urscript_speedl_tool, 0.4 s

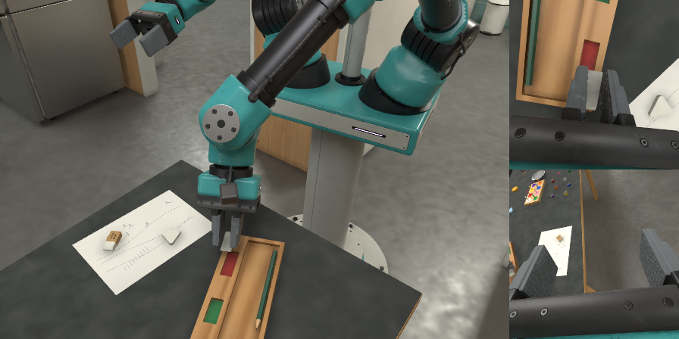R -245 302 808, -59 32 -74, -75 11 65, 94. L -45 497 459, -7 87 -49, -99 1 17, 17. Camera 549, 0 61 79, 100 0 0

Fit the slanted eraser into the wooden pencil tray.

speedl(in_tool([0.000, 0.000, 0.000, 0.00, 0.00, 0.00]), a=5) # right
rq_move(0) # right
speedl(in_tool([0.012, -0.012, 0.014, -0.07, 0.00, 0.09]), a=5) # left
rq_move(214) # left
